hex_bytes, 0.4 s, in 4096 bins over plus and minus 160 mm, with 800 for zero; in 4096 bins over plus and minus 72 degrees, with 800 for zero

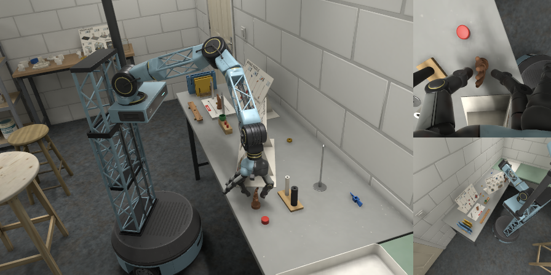R 104 957 1079, -2 100 -9, -96 0 27, 39, tips 0 -32 176, 30 125 157, 0 30 178, -30 125 157. Base. Camera 1034, -6 52 85, 99 11 0

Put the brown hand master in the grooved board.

7F7801879800800800D9080084A7FF8008008008007B3800800800800800800800
